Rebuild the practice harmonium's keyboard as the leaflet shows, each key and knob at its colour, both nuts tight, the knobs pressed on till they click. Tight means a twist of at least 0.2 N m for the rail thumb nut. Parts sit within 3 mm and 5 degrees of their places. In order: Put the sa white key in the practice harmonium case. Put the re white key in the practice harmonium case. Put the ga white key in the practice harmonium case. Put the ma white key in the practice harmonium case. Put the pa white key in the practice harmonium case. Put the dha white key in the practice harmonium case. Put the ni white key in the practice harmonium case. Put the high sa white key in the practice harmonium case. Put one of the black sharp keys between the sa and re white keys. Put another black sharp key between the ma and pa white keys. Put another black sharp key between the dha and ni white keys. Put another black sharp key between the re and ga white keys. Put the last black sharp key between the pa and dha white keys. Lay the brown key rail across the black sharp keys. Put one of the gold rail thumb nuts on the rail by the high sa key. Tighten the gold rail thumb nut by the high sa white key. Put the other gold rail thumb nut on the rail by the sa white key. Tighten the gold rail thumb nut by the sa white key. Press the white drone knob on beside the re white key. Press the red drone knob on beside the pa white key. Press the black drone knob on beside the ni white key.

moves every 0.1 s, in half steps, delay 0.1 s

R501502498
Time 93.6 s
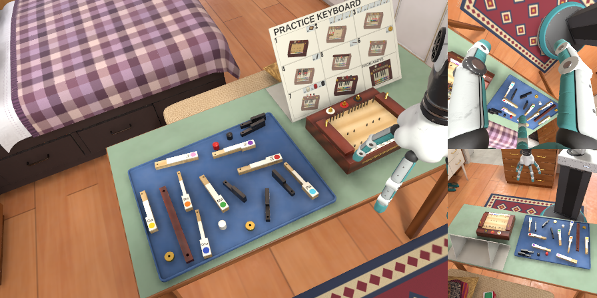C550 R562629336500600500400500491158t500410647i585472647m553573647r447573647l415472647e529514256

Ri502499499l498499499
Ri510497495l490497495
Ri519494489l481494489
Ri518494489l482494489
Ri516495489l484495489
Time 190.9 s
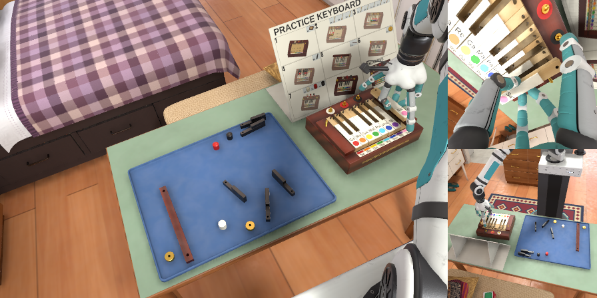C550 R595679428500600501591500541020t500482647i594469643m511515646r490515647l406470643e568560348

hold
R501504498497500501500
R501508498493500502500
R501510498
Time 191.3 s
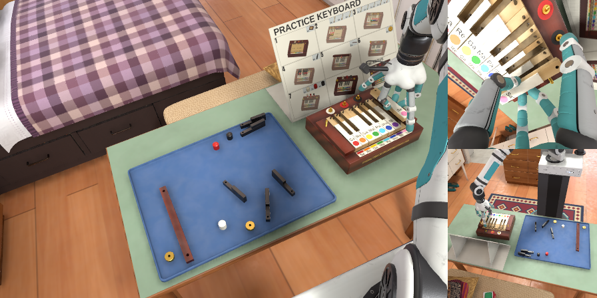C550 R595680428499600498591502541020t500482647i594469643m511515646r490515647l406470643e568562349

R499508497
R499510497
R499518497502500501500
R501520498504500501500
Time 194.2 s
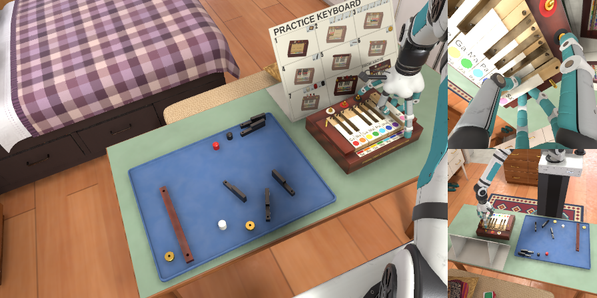C550 R595684427501600507591496542020t500482647i594469643m511515647r489515647l406470643e568559347

Rt500502499m500499499r500498499
Rt500499500m501500500r500501500
R501506498m501500500
Rt500498500m501500500r499500500
Rm501501500r499500500
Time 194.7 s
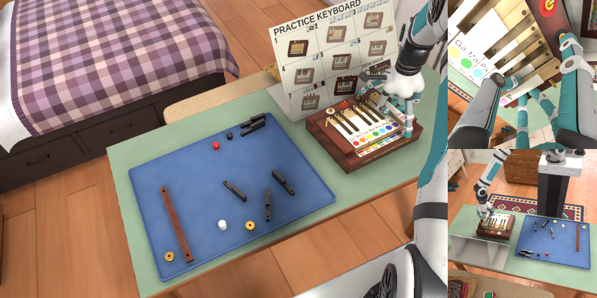C550 R595684428501600507591496542023t500482646i594469643m512516647r489517647l406470643e568559348

Rt500496500m502502499r497502499
R499504497t500495500m503502499
Rt500494501r497502499
Rm501501500r499501500
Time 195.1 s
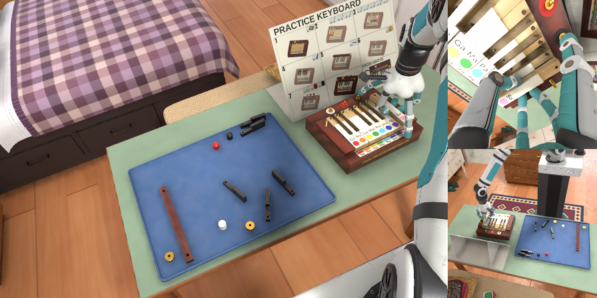C550 R595684428501600507591496542027t500480645i594469643m514518647r487518646l406470643e568560348

Rt500495502
hold
Rt500496503
R499500497t500496503
R499496497
R499492497t500496502
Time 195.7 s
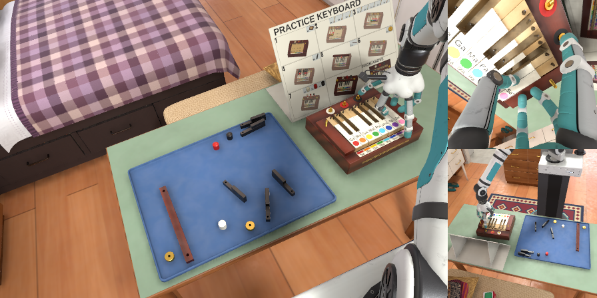C550 R595684427501600507591496542031t500477647i594469643m514519647r486519647l406470643e568559347

R501488498
Rt500502499i508498495m499499500l492497495
Rt500503498i512496492r501499500l488496492
Ri514495490l485495489
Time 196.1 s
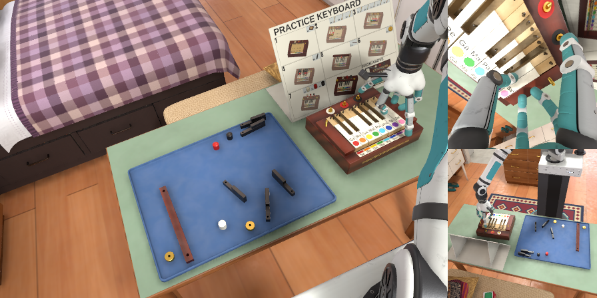C550 R595682427502600507591496542032t500475648i598468641m514519647r486519647l403469642e567558347

Rt500502499i510497492
R501496498t500502500i508497493m499499500r501499500l491497492
R499480497t500503500m498499500r501499500
R493462495t500503499i503499497m497497499r502497499l498499498
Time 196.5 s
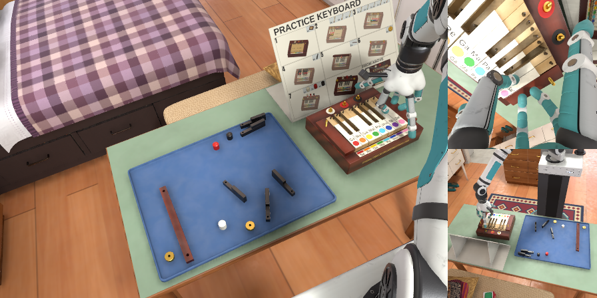C550 R595681427502600507591496542028t500478647i609464633m513518647r487518647l390464631e567557346

R467458485500498500500t500501500i503499497m499499500r501499500l498499499
R438466471497496501500t500501500i501500499
R412482461497494501500t500504499i499501501m499498499r502498499l501501502
R395498455497492501500t500501500i501500499m499499500r500499500l499500500
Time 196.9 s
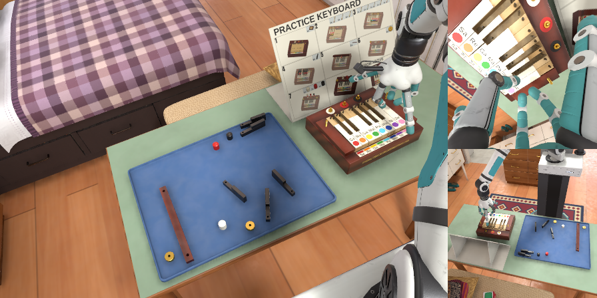C550 R585673423501600506590496543024t500480646i612463630m512516647r488516646l387463629e561547342

R388504452497492501500t500501499i500500499m499499499r501499499l501500500
R389504450497492501500t500503498i497501502m498497498r502497498l502500501
R390506451497492501500t500499500i501500499m501500500r500501500l499500499
R390508451497492501500t500502500i500500501m499498500r501499500l500500501
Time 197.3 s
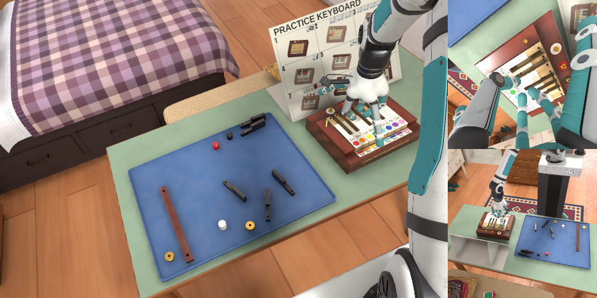C550 R561674413501600505587497549018t500483645i611464631m510514645r490514645l389464630e549539338

R390510453497492501500t500503499i498501502m498498499r501498499l503501503
R390510453497492501500i494502505l506502505
R390512451497492501500i494502505l506502505
R390512451499492502500i494502505r501499500l506502505
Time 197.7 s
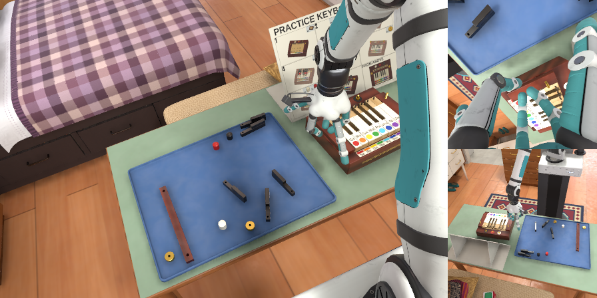C550 R536676402501600503584498554014t500486644i608465633m509512644r491513644l392465633e537535335

R390514451497492501500i494502505l506502505
R392514453497494501500i494502504l506502504
R392516453497492501500i494502504l506502504
R392516453497492501500t500495503i510496491m502503502r498502502l490497491
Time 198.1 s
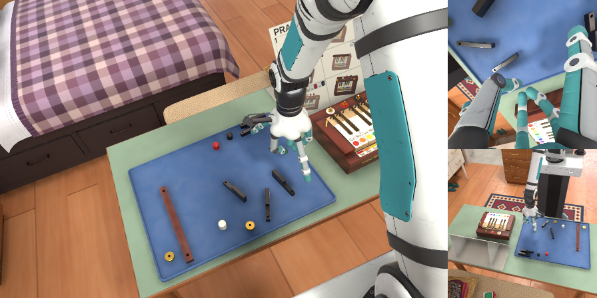C550 R511679392501600502581498559013t500487644i601467638m508512644r491512645l399467639e524535332

R392518451497492501500i511496491l488496491
R396520453499492502500
R410522461499494502500i505498496m501501501r499501501l495498496
R429522468497496501500i503499498
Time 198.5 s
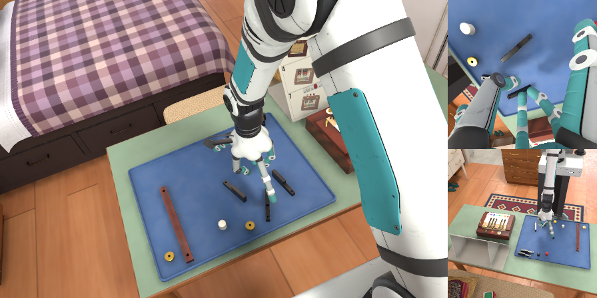C550 R488683381501600501577499564019t500482647i610464631m510515646r490514646l388463630e512537329

R459528480
R484532492499498502500
R499522497
hold
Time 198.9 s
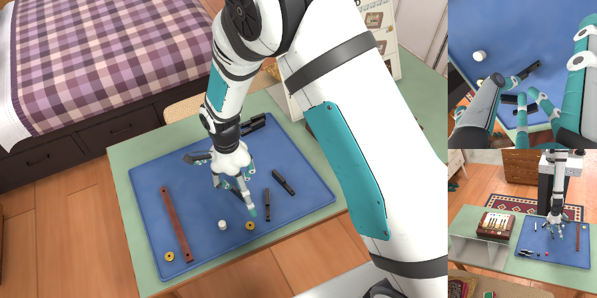C550 R480689378501600500576500565020t500482647i613463629m511515646r489514647l387463629e507541331

hold
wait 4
R503500499
hold
R503502499
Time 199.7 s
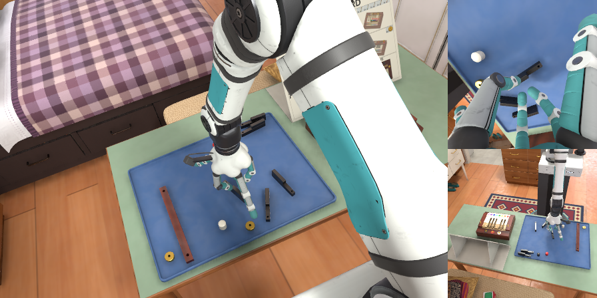C550 R480689378500600500576500565020t500482647i613463629m511515646r489514647l387463629e507541331

hold
R502504501
R502512501
R503524499
R501534498
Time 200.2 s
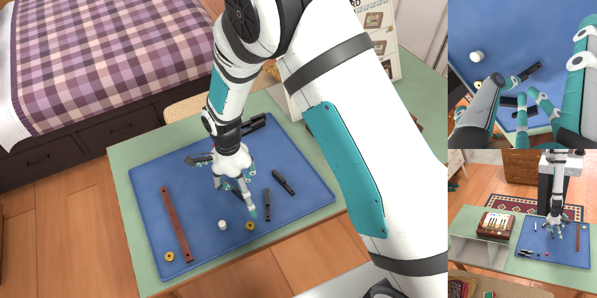C550 R480691378500600500576500565020t500482647i613463629m511515646r489514647l387463629e507543332

R500536500
R503532499
R503524499
hold
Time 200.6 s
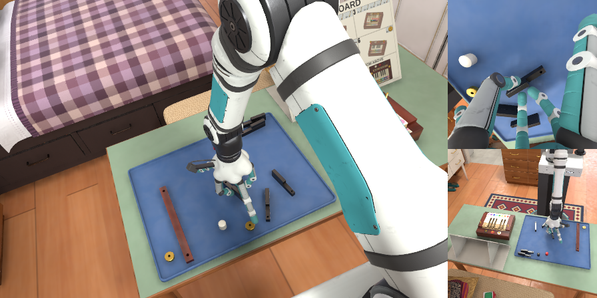C550 R480698378500600500576500565020t500482647i613463629m511515646r489514647l387463629e505547335

R500504500
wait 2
Rt500502500m499499500r501498500
Rt500505500m498496500r503496500
Rt500505500
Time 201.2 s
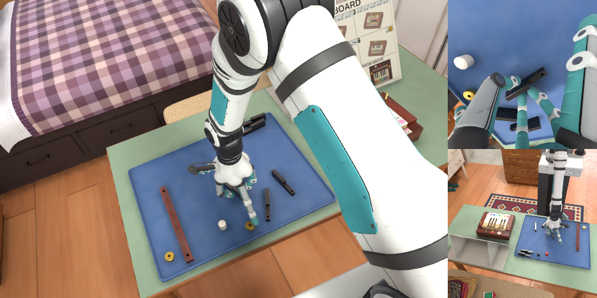C550 R480699378500600500576500565019t500482647i613463629m510515646r490514647l387463629e505548335

Rt500505500m497496500r504495500
Rt500505500m497496500r504495500
Rt500500499m497496500r501499499
Rt500502499m499499500r501498499
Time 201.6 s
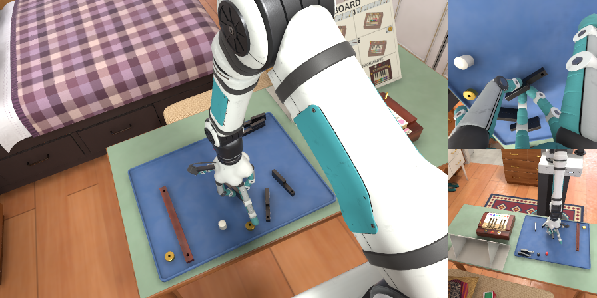C550 R480699378500600500576500565010t500487648i613463629m508511647r493510648l387463629e505548335

Rt500506497i499501501m498497498r503495497l501501501
R503498499t500508496i496502504m498497497l504502503
R503480499t500507497i494502505r503495497l505502505
R504460500i494502505l506502505
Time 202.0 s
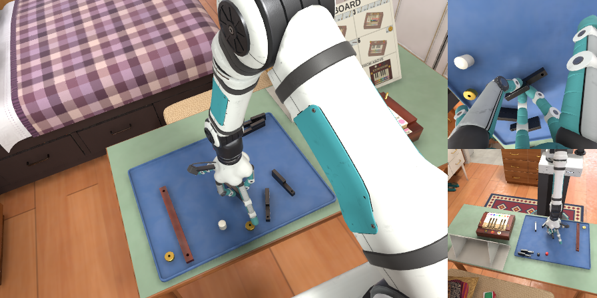C550 R480698378500600500576500565009t500487647i611464631m507510647r493510648l390464632e505546335

R519444507499502502500i495501504r503494497l506502505
R540436518500504500500i494502504m498496498l506502505
R569442533500508500500
R591454542498510499500i495502503l504501502
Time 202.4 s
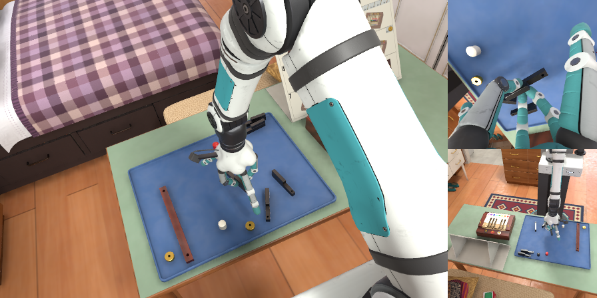C550 R486685382500600500577500564009t500487647i604466637m507510647r493510648l396466637e514538331

R601462548498510499500i495501503l501500500
R603466551499510497500
R604472552499510497500i497501502l503501502
R606476552499510497500
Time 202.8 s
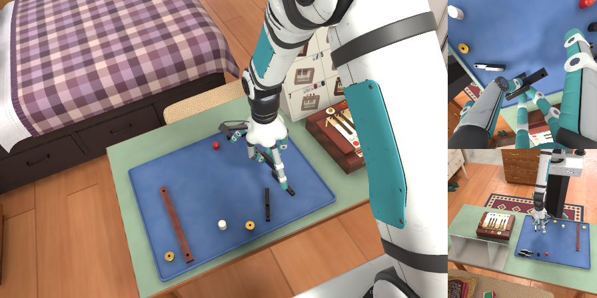C550 R508677392500600499582500558009t500487647i598468640m507510647r493510648l398467638e526535333

R606480552501512498500
R607484550500512500500
R607490550498510499500
R606496552499510497500
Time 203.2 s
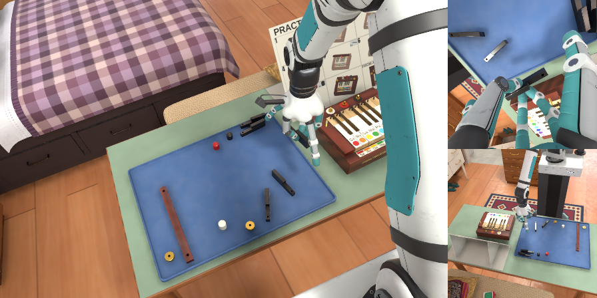C550 R532672404500600498586501550009t500487647i598468641m507510647r493510648l402468641e538537336

R603502551501512498500
R598506547501510498500
R580512538501508498500
R556520526501506498500
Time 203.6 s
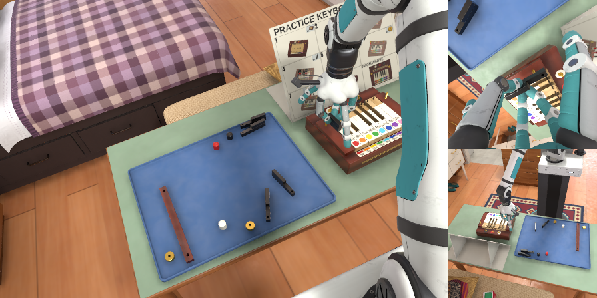C550 R554673416501600497590501543009t500487647i598468641m507510647r493510648l402468641e548544342

R532528512
R513530505
R504518500
R501506498
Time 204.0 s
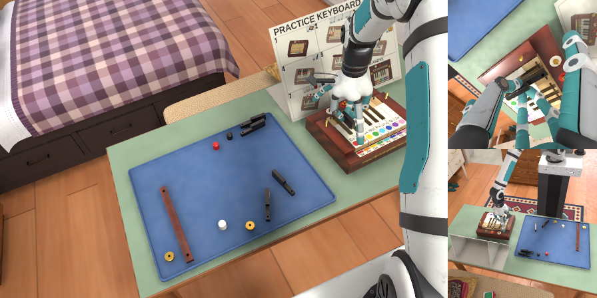C550 R560678419501600497591500542009t500487647i598468641m507510647r493510648l402468641e550548345

hold
hold
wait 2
R499500497r502494497
hold
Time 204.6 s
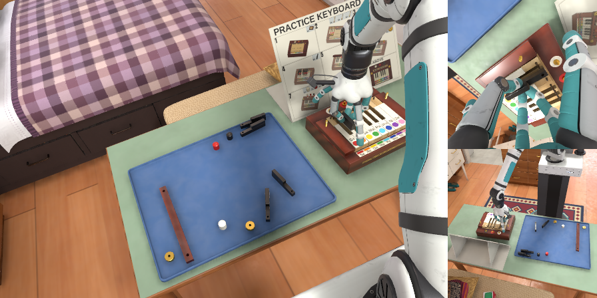C550 R560678419501600498591500542009t500487647i598468641m507510647r493510648l402468641e550548345

hold
hold
R498504499494500498500
R497508501489500496500
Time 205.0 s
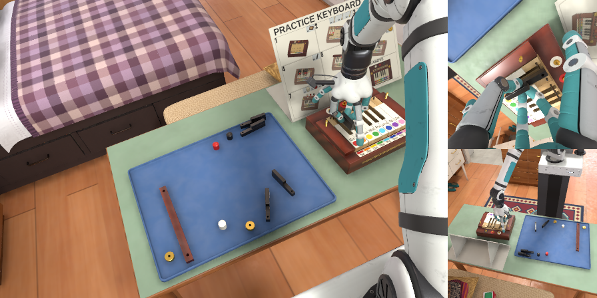C550 R560679418502600496591500542009t500487647i598468641m507510647r493510648l402468641e550549345

R497508501
R501506498497500497500
R501510496
R498514499496500499500
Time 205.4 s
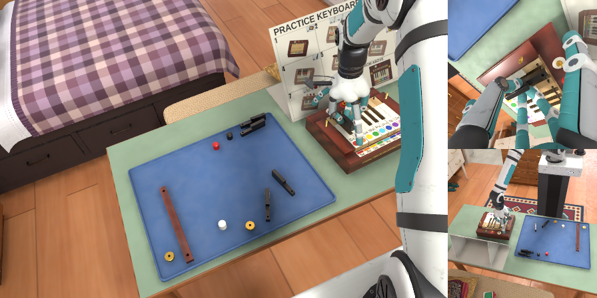C550 R560680419504600492591499542009t500487647i598468641m507510647r493510648l402468641e549552347

R498516499
R501514498500500500500
R501510496506500502500
R501508496507500503500
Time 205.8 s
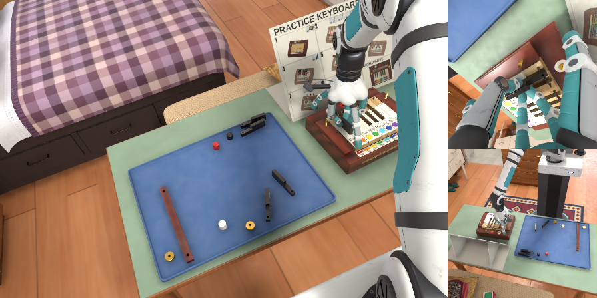C550 R559683419504600492591500542009t500487647i598468641m507510647r493510648l402468641e549553348

R501504496506500502500
R501502498
hold
hold
R501504498502498501500m499496498r502494497
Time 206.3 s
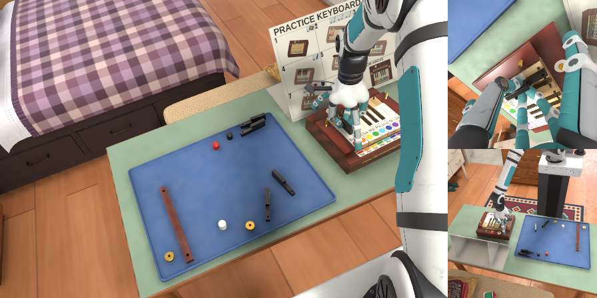C550 R560684419503600494591500542009t500487647i598468641m507510647r493510648l402468641e550553348

R503506499504498501500
hold
hold
hold
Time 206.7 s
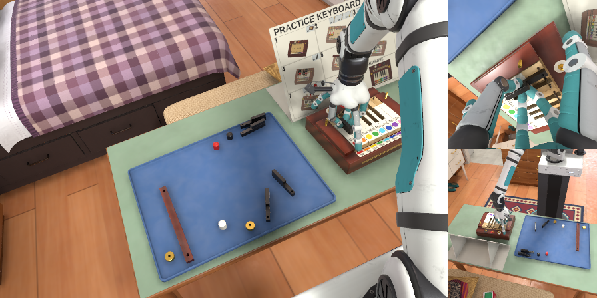C550 R560684419502600496590500543009t500487647i598468641m507510647r493510648l402468641e550552348

Rt500503499m500498499r501497499
R501504498t500499500m500499500r500499500
Rm500501500r500501500
Rt500499500m501501500r499501500
Rt500499500
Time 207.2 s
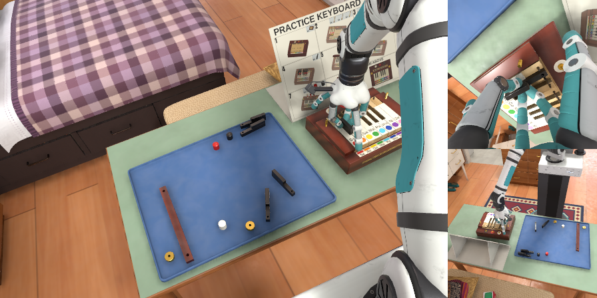C550 R560684419502600496590500543011t500486647i598468641m508511647r493510648l402468641e550552348

Rt500498500m501501500r499502500
Rt500495500m503503500r497504500
Rt500494500m503504500r496504500
Rm503504500r496504500
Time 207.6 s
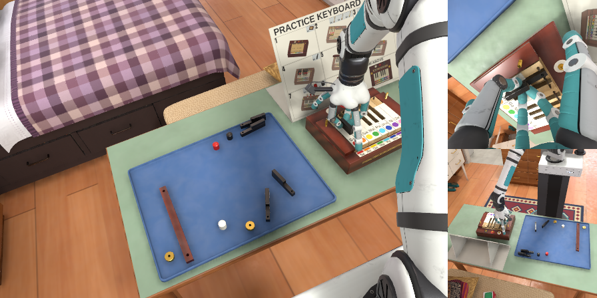C550 R560684419502600496590500543016t500483647i598468641m509513646r491513647l402468641e550552348

Rt500495501m503504500r497503500
Rr499501500
Rr501499500
Rm500500501
R501498498m499499500
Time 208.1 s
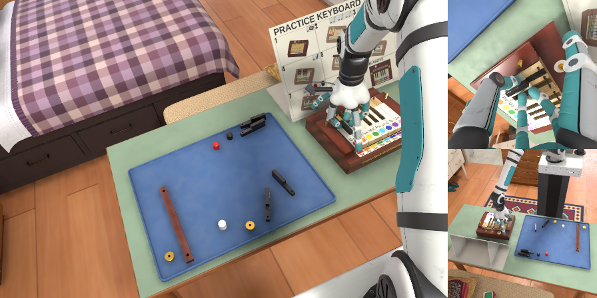C550 R560684419502600496590500543022t500481647i598468641m512516646r489515647l402468641e550552348

R501492498m499498500
R501488498t500501501i503499498m498498500l497499498
R501490498t500504500i509497494m498498500l491497494
Rt500504499i511497493l489496492
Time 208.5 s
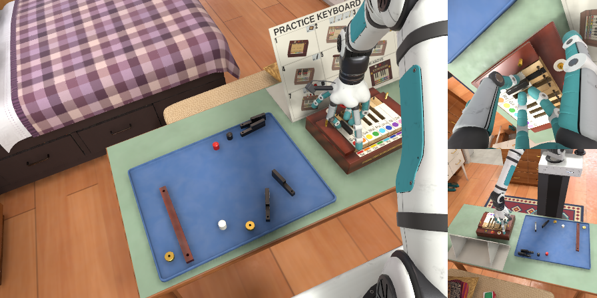C550 R560682419502600496590500543021t500479648i599468640m511515647r490514647l401468640e550551347

Ri510497492l489497492
Ri507498494l493498494
Rt500501500i505498496l495499496
R499488497t500499500m501501500r499501499l497499497
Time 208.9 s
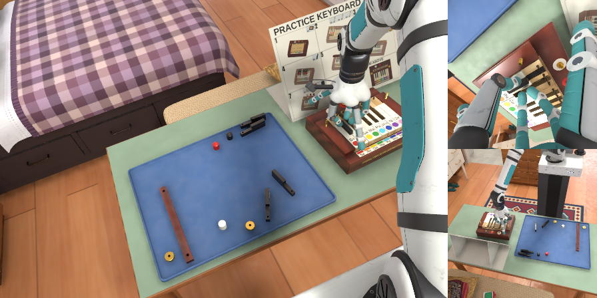C550 R560682419502600496590500543018t500483647i609465633m510514647r490514647l390464632e550551347

R499468497
R484458487500498500500
R456462465501496503500i502499498
R429478444501494503500
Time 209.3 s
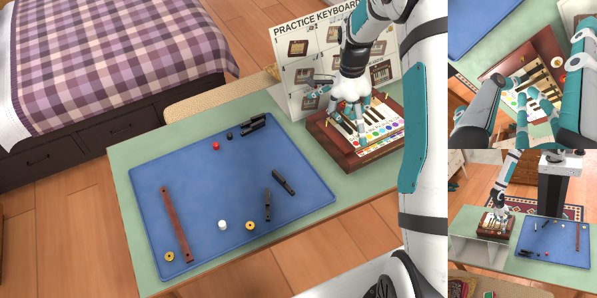C550 R557675417502600496590500544020t500482647i611464631m510515647r489515646l387464629e547544342

R413498432502492501500
R404514428502492501500i501500499
R403520425501492503500
R404524426501492503500
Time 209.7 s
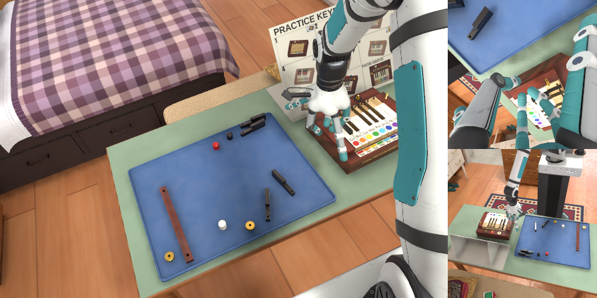C550 R537675402502600498587500549020t500482647i613463629m510515647r489515646l387463629e538536336

R406530427503492503500
R414534434501492503500
R429534446501494503500
R451536461501496503500
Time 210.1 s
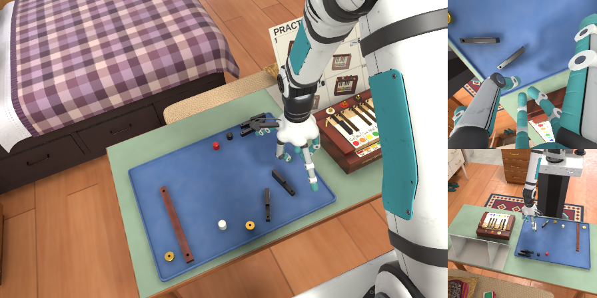C550 R517682387501600500584500554020t500482647i613463629m510515647r489515646l387463629e527535333

R476538480
R495530491
R501514498
hold
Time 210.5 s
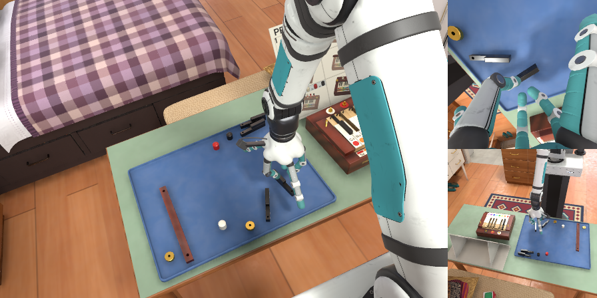C550 R512689383500600500584500555020t500482647i613463629m510515647r489515646l387463629e525538335

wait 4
R503502499
hold
hold
hold
R499512502
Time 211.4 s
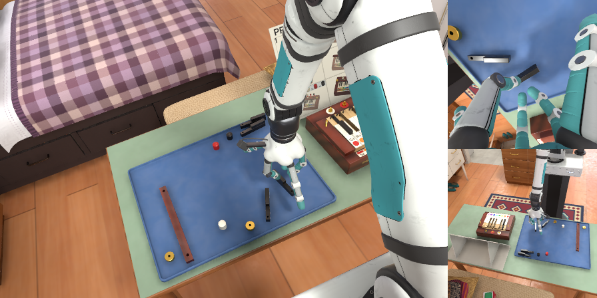C550 R512689383500600500584500555020t500482647i613463629m510515647r489515646l387463629e525538335

R498526506500502500500
R498534506
R499536504
R502532501
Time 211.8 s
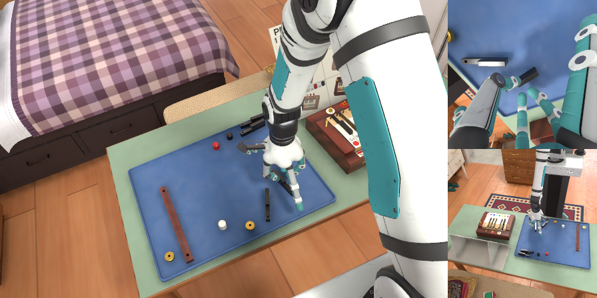C550 R512694384500600499584500554020t500482647i613463629m510515647r489515646l387463629e524543339

R503524499
R501514498
hold
hold
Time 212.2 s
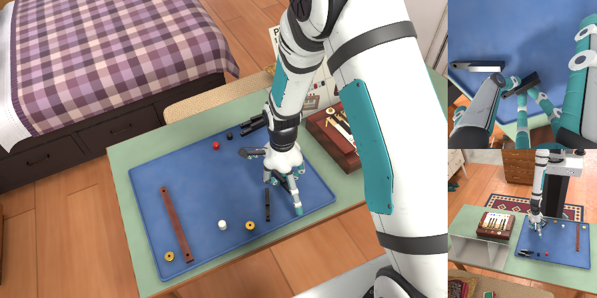C550 R512699385500600500584500554020t500482647i613463629m510515647r489515646l387463629e523545341

hold
Rt500504500m498497500r502498500
Rt500505500m497496500r503497500
Rt500505500
Rt500505500m497496500r503496500
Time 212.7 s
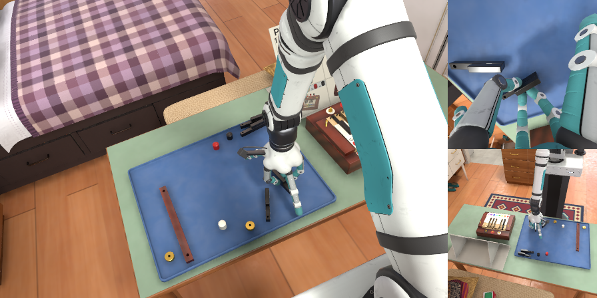C550 R512699384500600500584500554014t500486647i613463629m509512647r491513646l387463629e523545341

Rm497495500r503496500
Rt500500499m500499499
Rt500504498i499500501m498497498r501498499l501500501
Rt500507496i496501504m498496496r501497497l505501504
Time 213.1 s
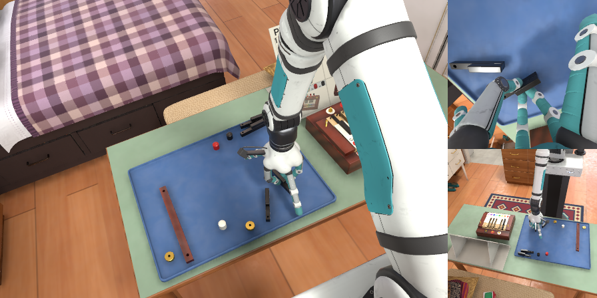C550 R512699384500600500584500554011t500486647i613463629m508511647r493511647l387463629e523545341

R503490499i494502505m498496498r501498498l506502505
R503470499i494502505m498496498r501497498l506502505
R507452503501490498500i495502504l506502505
R520442510500474500500i494502505l506502505
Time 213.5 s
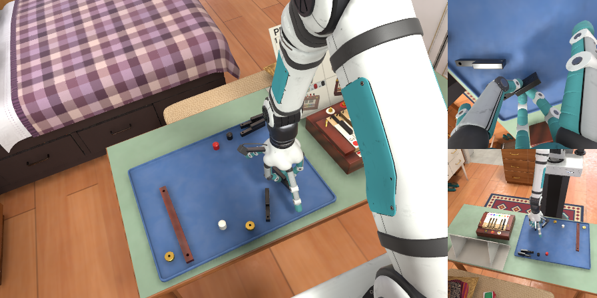C550 R512694385500600500584500555010t500488647i607465634m507511647r492511646l393465634e524543339

R537446521500452500500i494502505l506502505
R551460533500430500500
R560474539500420500500i498500501m498495498
R562478539499418502500i500500499l500500499
